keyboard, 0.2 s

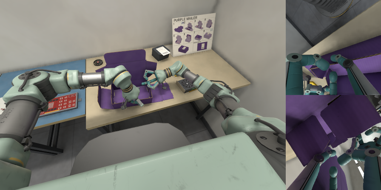R 5 533 460, -92 31 -25, -15 -84 -52, 9, tips 0 0 147, 16 10 109, -17 9 108. L -37 557 334, 25 97 5, -95 25 -20, 9, tips 0 0 146, 16 -10 108, -17 -10 108. Base. Head -13 55. Camera 628, 0 82 57, 100 0 0

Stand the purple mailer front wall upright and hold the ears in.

R> d2 f3 s4 i11 j3 z7
